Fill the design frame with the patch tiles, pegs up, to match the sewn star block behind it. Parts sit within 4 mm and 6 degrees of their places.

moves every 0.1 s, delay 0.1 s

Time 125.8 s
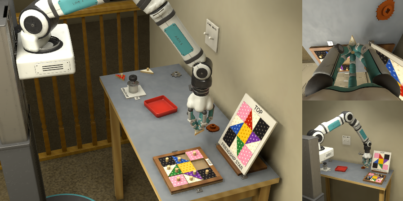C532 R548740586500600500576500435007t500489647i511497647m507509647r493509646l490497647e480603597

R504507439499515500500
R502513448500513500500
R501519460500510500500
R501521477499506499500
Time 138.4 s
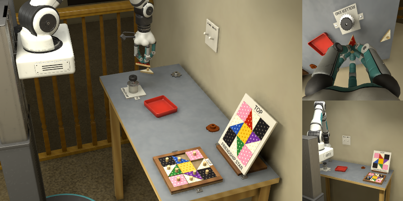C532 R495723697500600501576500564006t500487646i511496646m506508646r494508647l489497646e448579657

R538498448499482500500
R536498446500481499500
R533499445500481499500
R531499444499481499500
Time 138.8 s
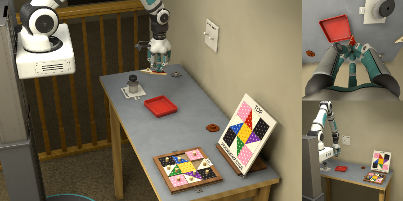C532 R512723675500600501556500583006t500487646i511496646m506508646r494508647l489497646e457579645

R530499443499480500500
R528499441500480500500
R525499440500481499500
R523499439499481499500
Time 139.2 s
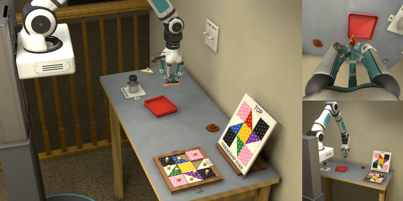C532 R525723650500600501530499596006t500487646i511496646m506508646r494508647l489497646e463580632

R521499439499480500500m493488491r509487490
R518499438500481500500
R515499437500482499500
R514499437499482499500
